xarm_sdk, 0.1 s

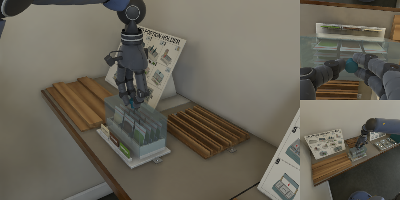R 690 -151 142, 1 4 -100, -6 100 4, 12, tips 0 -18 176, 15 14 178, -15 19 178. Base. Camera 343 -853 518, 45 78 -44, 86 -50 -1
arm.set_servo_cartesian([689.7, -151.3, 142.5, 177.8, 0.5, -176.5])
arm.set_gripper_position(69)
arm.move_thumb(0.0, -18.4, 175.9)
arm.move_index(15.2, 14.4, 177.5)
arm.move_middle(-15.2, 18.6, 177.8)
base.move(0.0, 0.0, 0.0)

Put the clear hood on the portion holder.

arm.set_servo_cartesian([689.1, -151.2, 131.0, 177.8, 0.5, -176.5])
arm.set_gripper_position(0)
arm.move_thumb(0.0, 1.1, 167.2)
arm.move_index(15.2, 1.3, 172.4)
arm.move_middle(-15.2, 1.7, 171.5)
base.move(0.0, -0.1, 0.0)
